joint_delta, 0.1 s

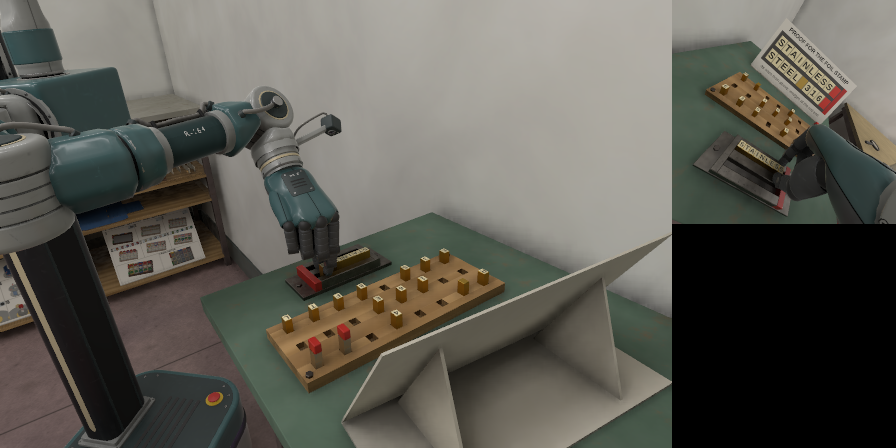R joints 91 40 -91 107 54 -104 110, 569 -151 36, 3 -2 -100, 69 -73 4, 1, tips 15 36 125, 16 60 126, 7 44 66, -10 41 59, -21 40 54. Torso joints 547. Camera 738 -672 353, -24 87 -43, 97 23 -9

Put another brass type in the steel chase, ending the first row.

R500499501499500500500503t500498500i500502500m500500500r500500500l500500500
